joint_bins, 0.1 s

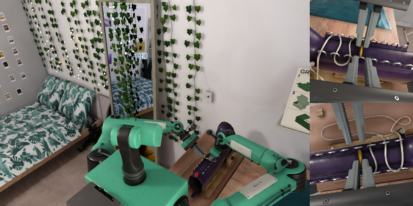R joints 94 27 -104 93 -76 56 -28, 609 -7 914, 1 40 -91, 100 -1 0, 6. L joints 78 42 -91 95 -53 43 -62, 608 52 917, -1 -82 -57, -100 1 0, 13. Torso joints 607. Base. Camera -308 -469 1903, 63 58 -51, 63 -77 -10

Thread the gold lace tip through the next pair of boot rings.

126 129 129 128 128 124 127 0 129 127 126 128 125 128 130 29 128 128 128 128
